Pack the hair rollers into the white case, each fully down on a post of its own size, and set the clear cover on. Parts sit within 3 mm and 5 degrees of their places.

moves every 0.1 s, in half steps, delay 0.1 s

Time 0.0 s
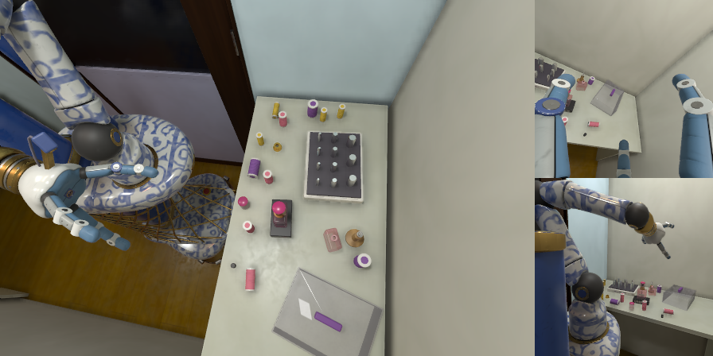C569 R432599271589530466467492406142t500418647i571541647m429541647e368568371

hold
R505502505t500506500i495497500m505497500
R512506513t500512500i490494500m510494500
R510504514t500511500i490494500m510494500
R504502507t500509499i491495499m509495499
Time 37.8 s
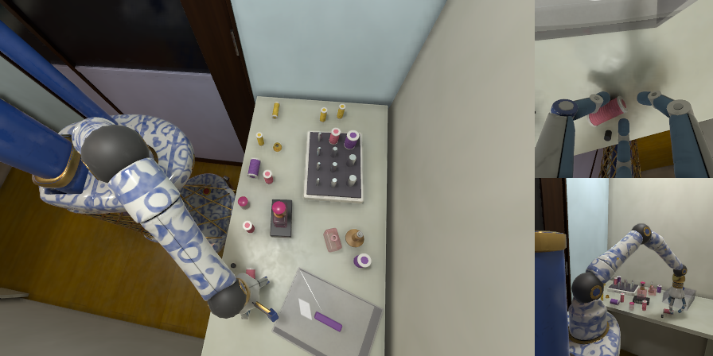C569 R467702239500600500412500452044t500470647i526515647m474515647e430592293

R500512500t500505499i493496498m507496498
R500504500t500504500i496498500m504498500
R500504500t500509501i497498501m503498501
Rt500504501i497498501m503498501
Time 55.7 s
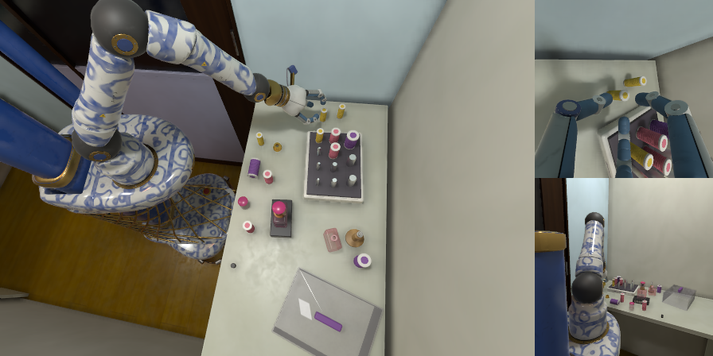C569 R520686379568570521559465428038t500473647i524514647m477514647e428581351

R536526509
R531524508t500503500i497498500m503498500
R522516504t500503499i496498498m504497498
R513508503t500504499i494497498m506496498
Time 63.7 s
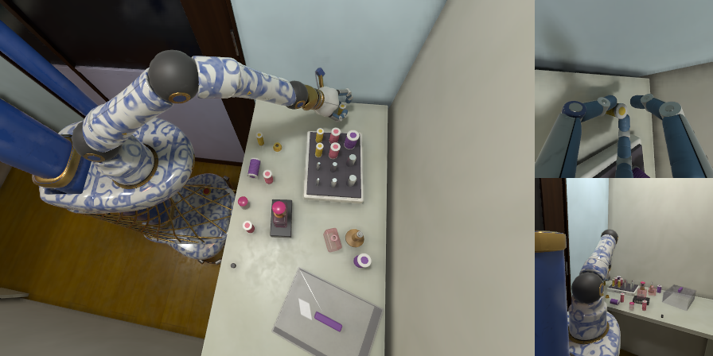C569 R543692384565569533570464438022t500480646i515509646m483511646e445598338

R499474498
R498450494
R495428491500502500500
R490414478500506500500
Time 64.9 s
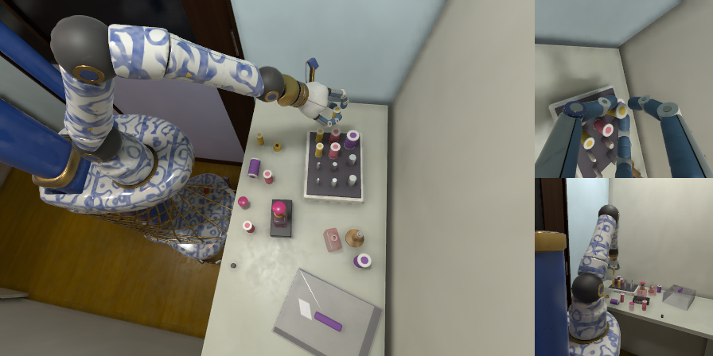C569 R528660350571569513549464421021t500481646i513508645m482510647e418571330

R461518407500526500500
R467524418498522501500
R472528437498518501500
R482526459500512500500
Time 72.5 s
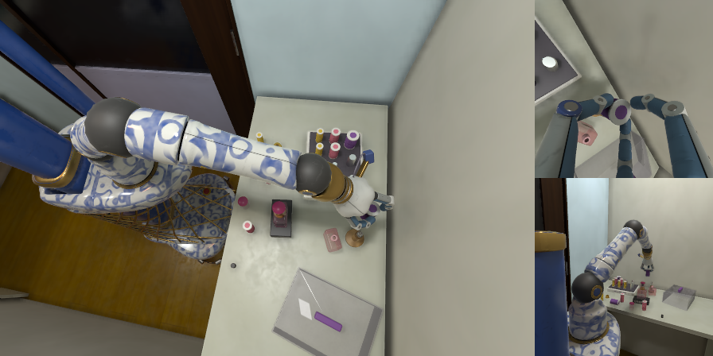C569 R547659293563577494531468410032t500474647i517510644m478515646e431585309

R498512602500504500500
R497518601
R497522601500502500500
R497524594499502498500
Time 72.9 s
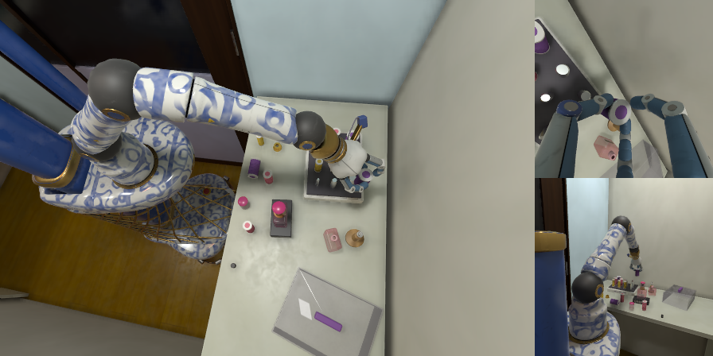C569 R546663318563577493529468410032t500474647i517510644m478515646e432582324

R497524580
R498520565499502498500
R498514544
R499508525
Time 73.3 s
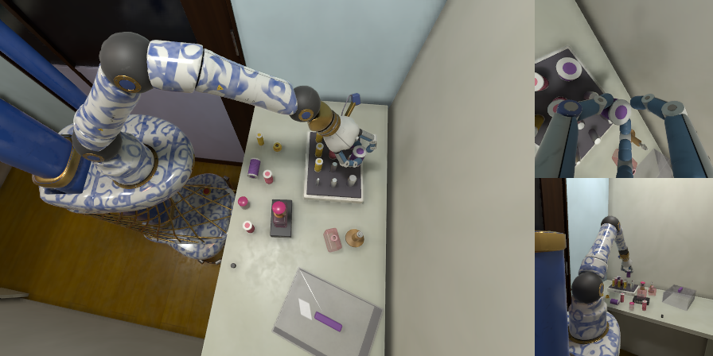C569 R546667331564576492527468409032t500474647i517510644m478515646e433583336

R501504510
R501500502
Rt500507498m505491498
hold
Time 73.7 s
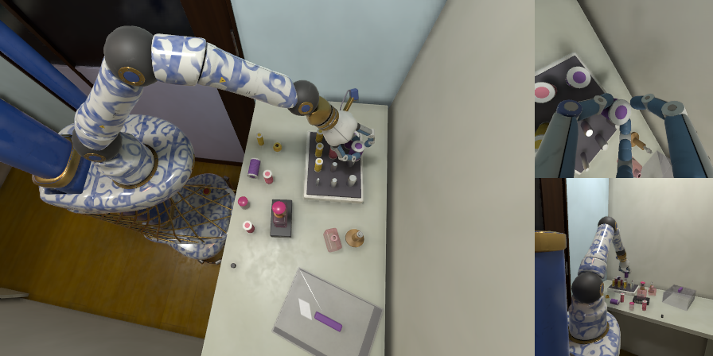C569 R546668333564576492527468409032t500474647i517510644m478515646e433583337

R498500501
R496506501
R496512501
R498514501
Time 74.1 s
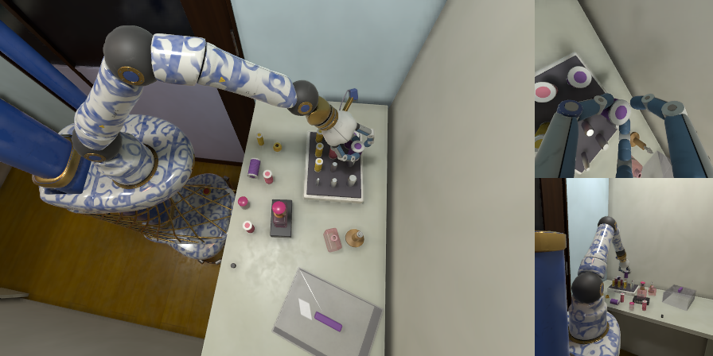C569 R545670334564576492527468409032t500475647i517510644m477515647e434583337

R498516501
R498520501
R500524500
R501530498
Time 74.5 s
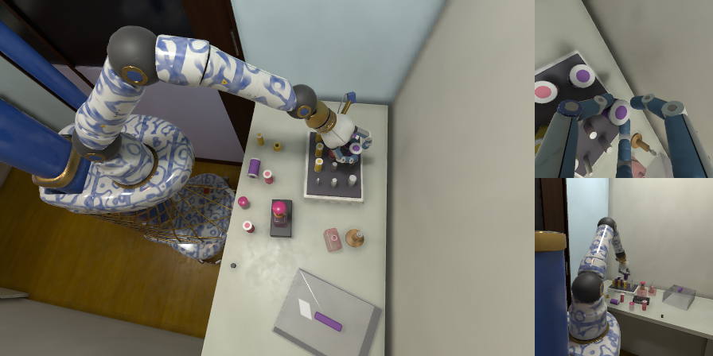C569 R545673334564576492527468409032t500475647i517510644m477515647e435585338

R499536498t500505498m505494497
R500536500t500502499m502498499
R501532502t500499500m499500500
R500522500t500499500i501501500m499501500
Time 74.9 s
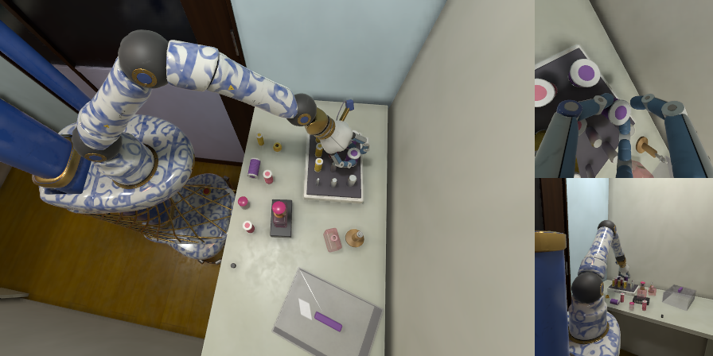C569 R545682334564576492527468409033t500474647i517510644m476516647e438588339

R500512500t500498500i502501500m498501500
R500504500t500498500i503502500m498501500
Rt500495500i505503501m495501500
Ri507504502m497500500
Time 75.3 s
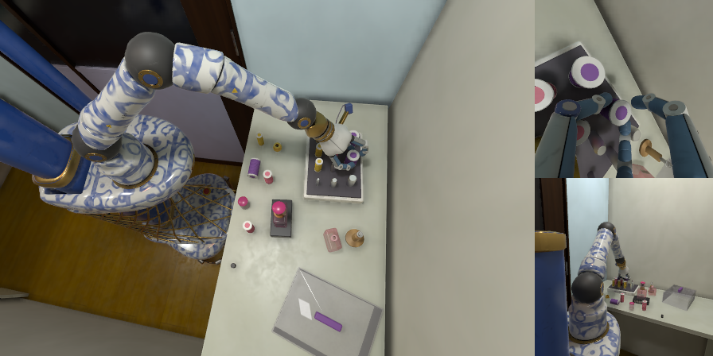C569 R545683334564576492527468409040t500470647i520511644m474517647e439589340

Ri507504502
R500496500i505503502m500499500
R500486500
R499474498t500501500i502501501
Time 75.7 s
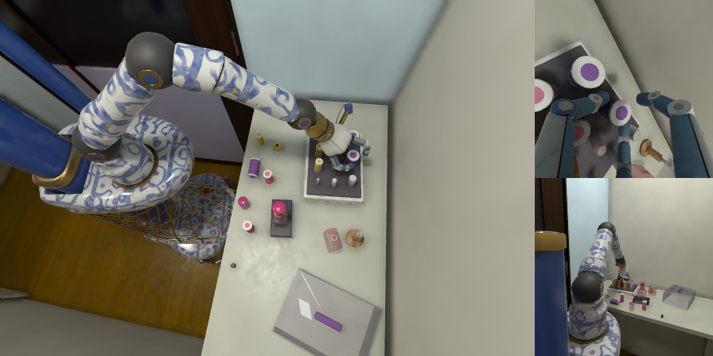C569 R546682334564576492527468409047t500468647i526515646m472516647e438589339

R498460499e485482485
R498450501
R500454500
R500468500
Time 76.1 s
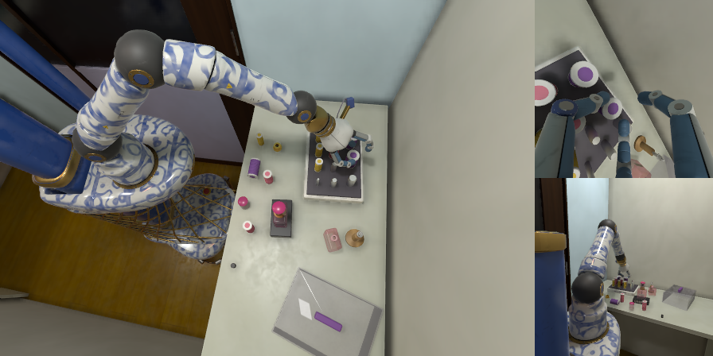C569 R545674333564576492527468409047t500469647i527516647m472516647e435585337

R500484500
R500494500
hold
hold
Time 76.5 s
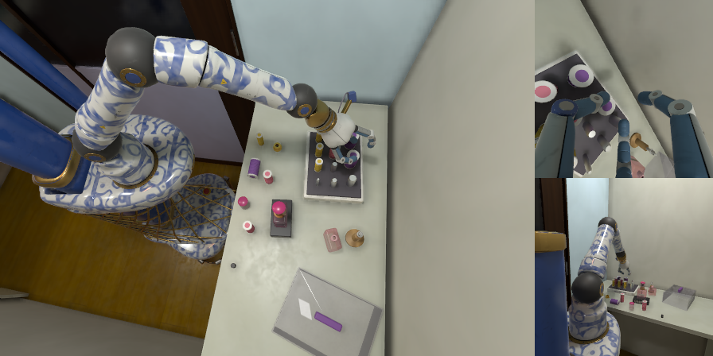C569 R545671333564576492527468409047t500469647i527516647m472516647e434584336

B499500500
B490500500
B476500500
B465500500
B463500500
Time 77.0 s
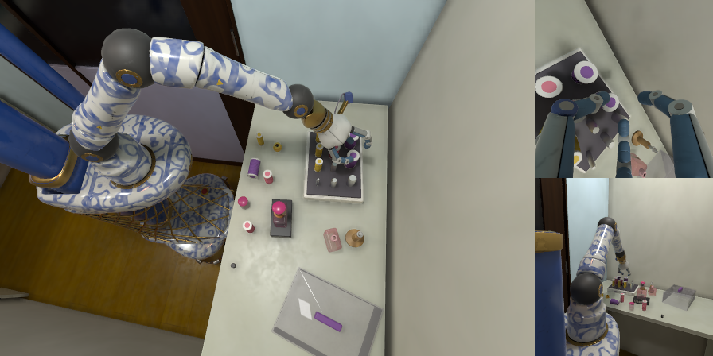C569 R536671334564576492527468409047t500469647i527516647m472516647e425584337

B471500500
B487500500
hold
hold
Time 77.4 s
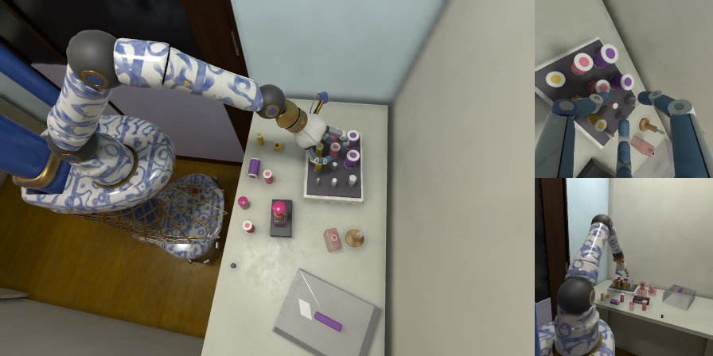C569 R529671334564576492527468409047t500469647i527516647m472516647e417584337

hold
hold
hold
hold
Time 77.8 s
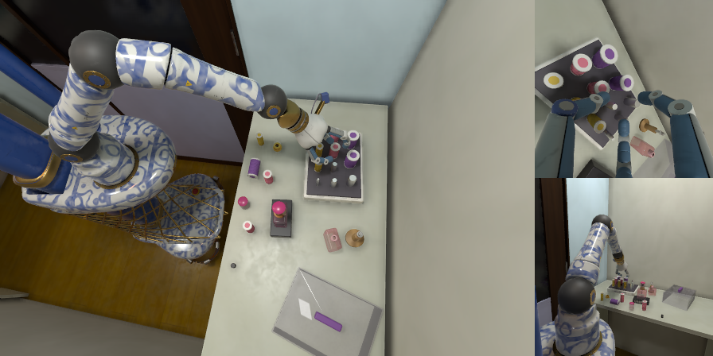C569 R529671334564576492527468409047t500469647i527516647m472516647e418584337

hold
R488502503502498499500
R476504509504496499500t500504500i497498500m503498500
R455506517506492498500t500503499i497498499m504497499
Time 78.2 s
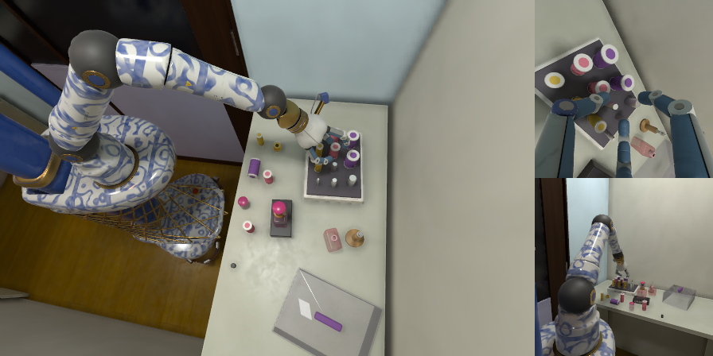C569 R527671334564576493528468409047t500469647i527516647m472516647e416582336

R434512523508488500500t500507498i492496498m508495497
R416516528510486499500t500501500i499500500m501499500
R406520535510484499500t500503499i497498499m504498499
R401522538506482500500t500498501i502501501m499501501
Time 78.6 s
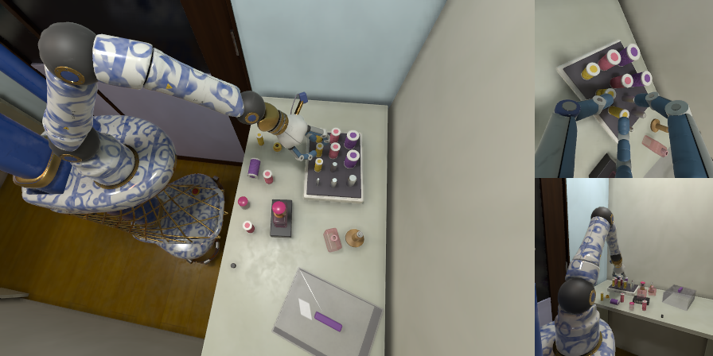C569 R509675341566575505537474411036t500474646i522513646m477513646e407574333

R401520538504482499500
R399520541501482498500
R397522539498484499500
R399522539496486499500
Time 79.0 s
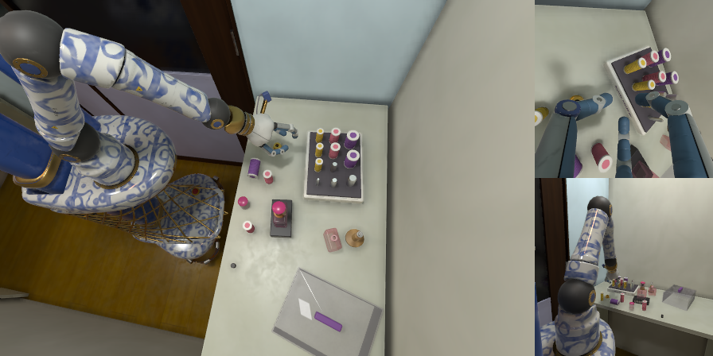C569 R490679349566574513546474415038t500473647i523514646m477513646e397568335

R405520537493486498500
R416518534491486496500
R431514528491490498500
R452510520494494500500
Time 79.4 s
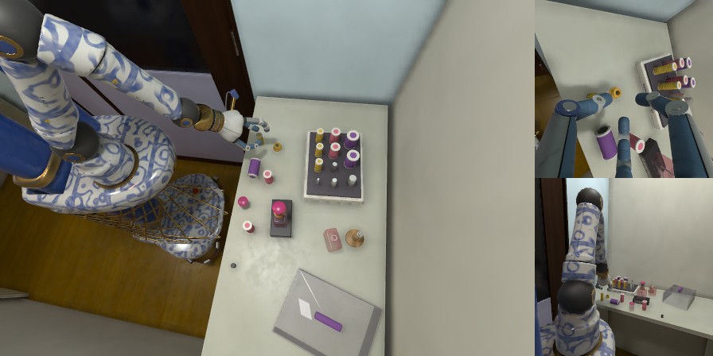C569 R468683357566573516554468422038t500473647i524514646m477513646e390565341

R472506512496496499500
R487504506
hold
hold
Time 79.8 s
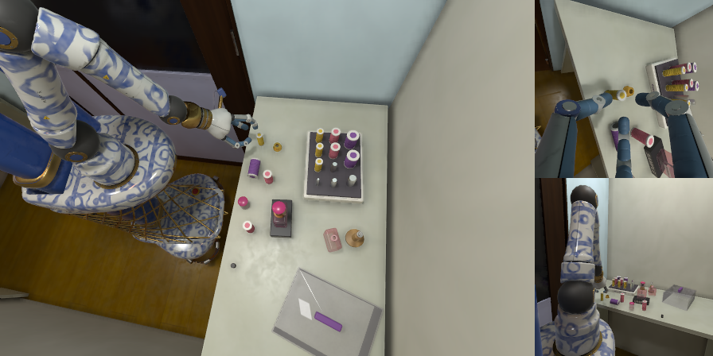C569 R464684358566573515555466424038t500473647i524514646m477513646e389565342

hold
R515514502
R530528504e543522519
R535534507
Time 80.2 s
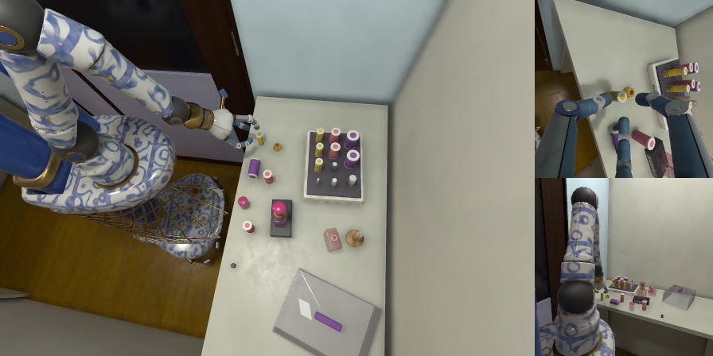C569 R468687359566573515555466424038t500473647i524514646m477513646e393567344

R531532506t500503500i498499500m502499500
R521522502t500502499i498498499m502499499
R513512503t500504499i495497499m505497499
R505506503t500504500i497498500m503498500
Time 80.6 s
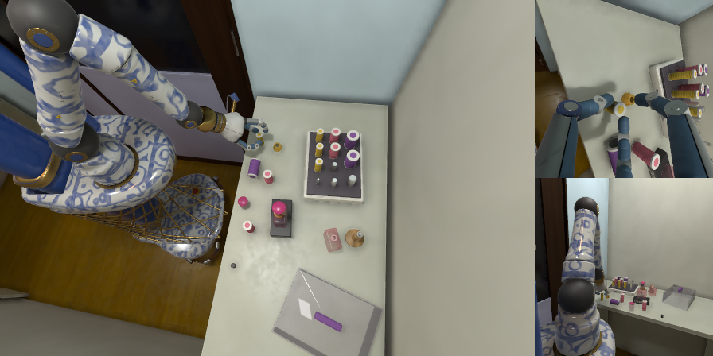C569 R473692360566573515555466424033t500475646i521512646m479512646e400571347

R501502502i497498501m503498501
Rt500504501i497498501m503498501
Rt500504500i496498500m504498500
Rt500501499i498499499m502499499
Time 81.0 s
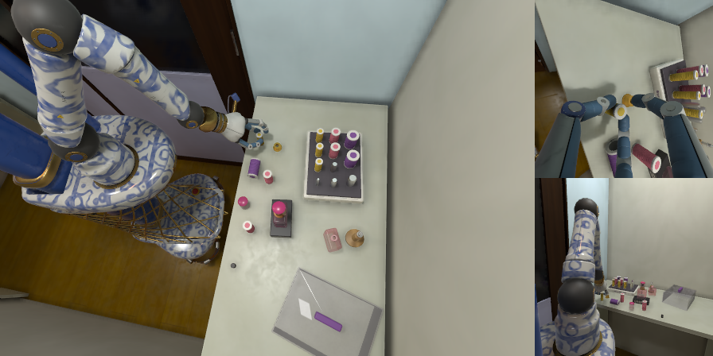C569 R473693360566573515555466424025t500480647i518510647m482510647e401572347

Rt500503498i495498497m505497497
R500498500i496498498
R500490500t500504499
R502480499m502496499
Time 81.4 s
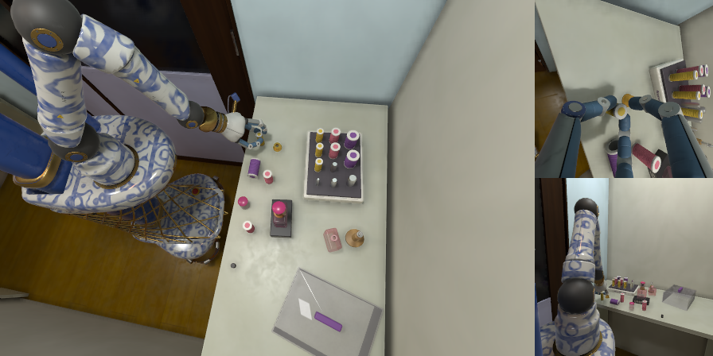C569 R473691360566573515555466424020t500480646i513508644m485511646e400571347

R512464490498502501500
R523454477498506499500
R541450461496512499500
R556450449496516499500
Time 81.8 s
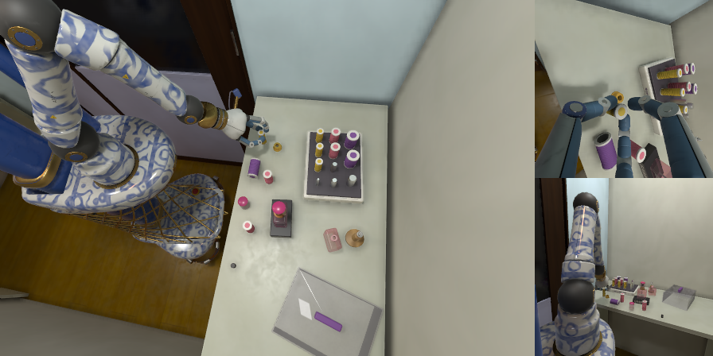C569 R478683355567573511552464422020t500481646i513508644m484510646e394567344

R565454442496518499500
R566458438496518499500
R568464437498516499500
R569468435499514498500
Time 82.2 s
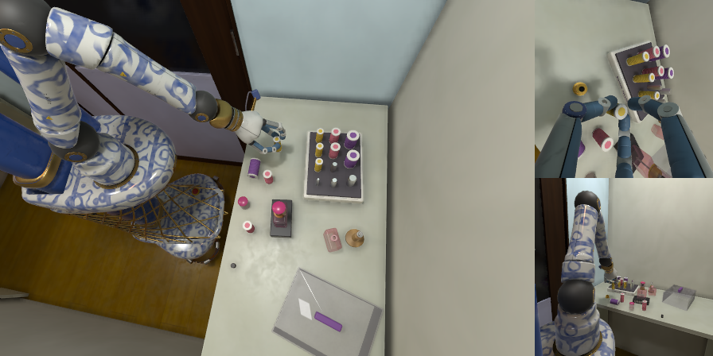C569 R495673340568573500540462416020t500481646i513508644m484510646e395568341

R568472433500514500500
R569474435500512500500
R569478435502510499500
R567482435504510499500
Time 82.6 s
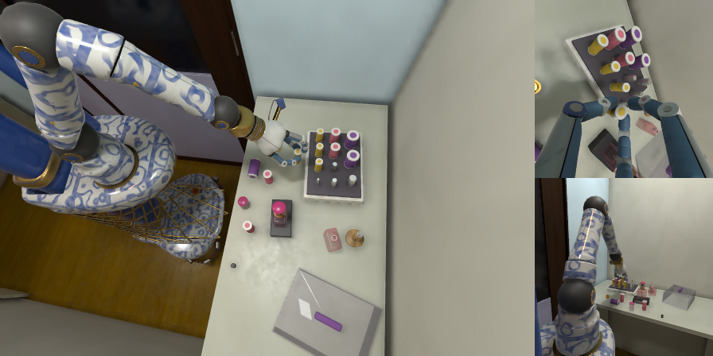C569 R508668328567574495534463413020t500481646i513508644m484510646e402571334

R559488444506508498500
R546496456503506497500
R529502471501504498500
R515506485502502499500
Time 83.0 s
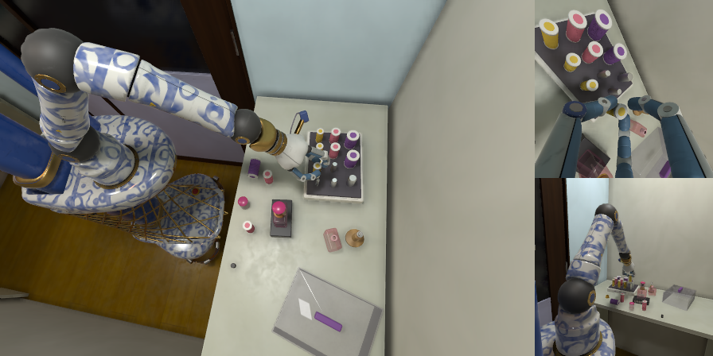C569 R518667318568573494529465411020t500481646i513508644m484510646e409576328

R505506495
hold
R500500500499500498500
hold
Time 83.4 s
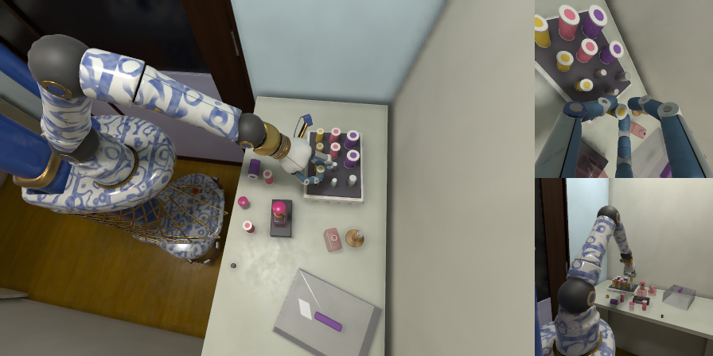C569 R519668317568573494529466411020t500481646i513508644m484510646e410577327

hold
R498508501
R498516499
R498518499
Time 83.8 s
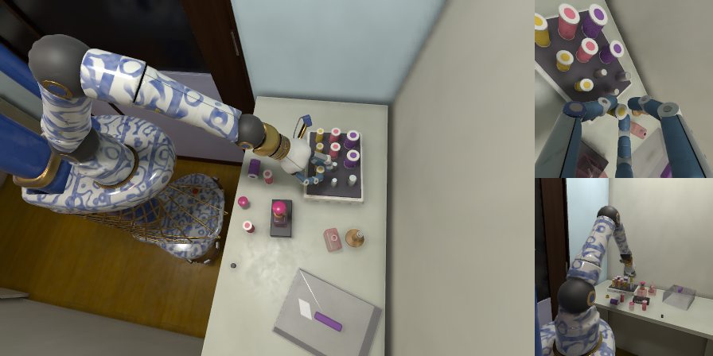C569 R519670317568573494529466411020t500481646i513508644m484510646e410577327

R498516501m502495499
R500518500
R501522498
R499530498
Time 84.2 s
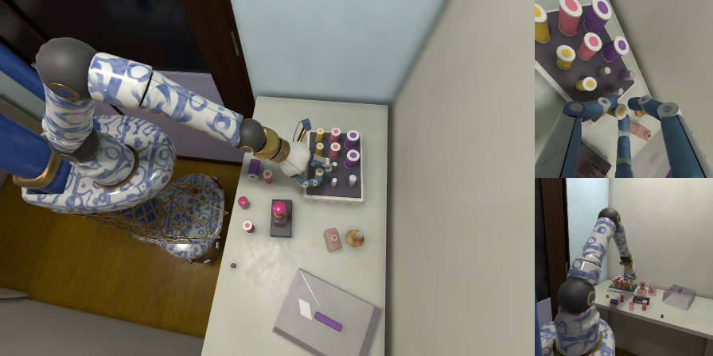C569 R519674317568573494529466411020t500481646i513508644m483510647e412579326

R500538500t500502499m502497498
R500538500t500501500m501499500
R500532500t500499500m500501500
R498522501t500499500i501501500m499501500
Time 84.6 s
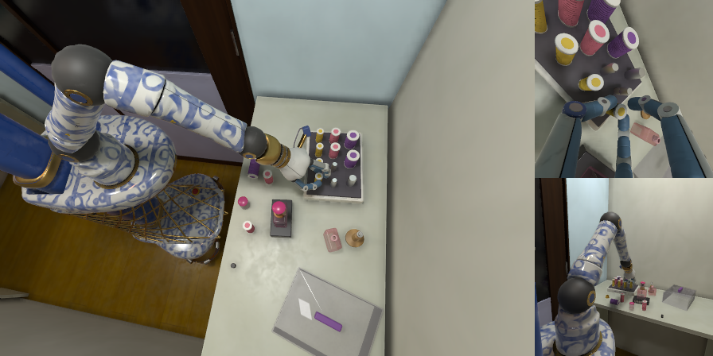C569 R519682317568573494529466411021t500479647i513508644m482511647e416582326

R498512501t500498500i502501500m498501500
R500504500t500498500i503502500m498501500
Rt500498500
Ri504502501m498500500
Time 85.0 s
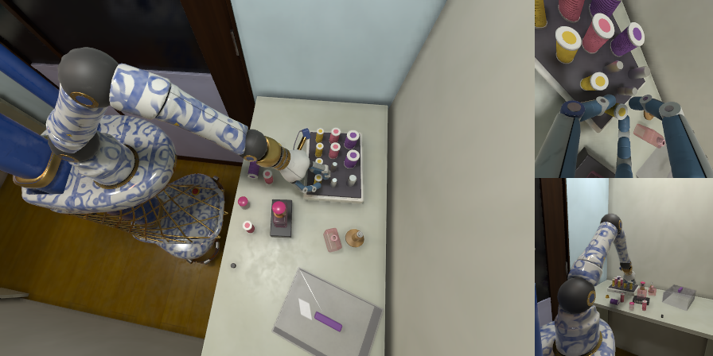C569 R519684317568573494528466411026t500477647i516509644m480512647e417583326

Rt500499500i504502502m499500500
R500498500i504502502
R500488500
R498474501t500497500i504502501m498501500
R495452497t500493500i507504500m494504500
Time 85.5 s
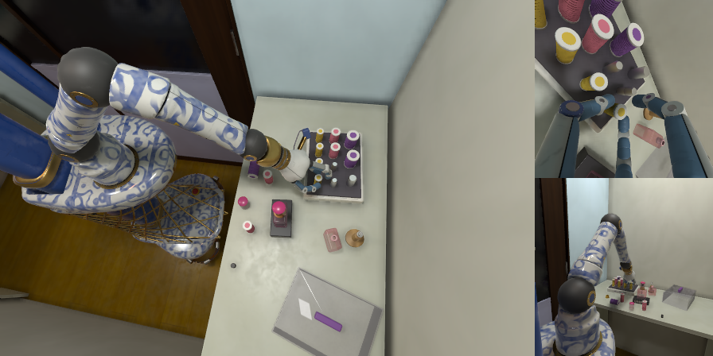C569 R519682317568573494528466411030t500476647i520511646m480512647e415582326

R488432493t500493500i507504500m494504500
R468424484501504502500
R449426473501508502500
R430440464500510500500
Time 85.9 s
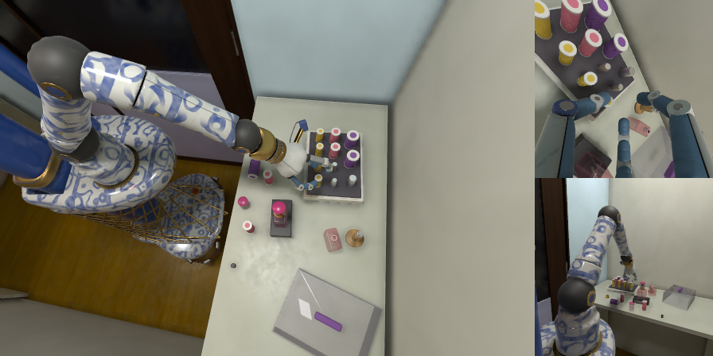C569 R512666313568573492526466410045t500469647i527515647m474515647e404573326

R415456455500510500500
R407474451500512500500
R405488450501514502500
R405502450501514502500
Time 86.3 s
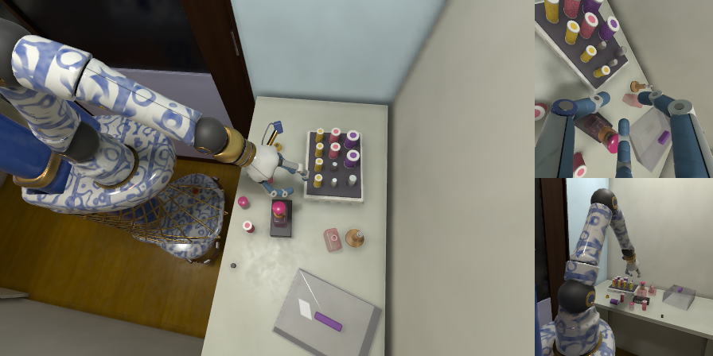C569 R495659304567573487519466408046t500469647i527516647m473516647e388564325

R402516449501516502500
R405530452501518502500
R412542454501518502500
R421556456500516500500
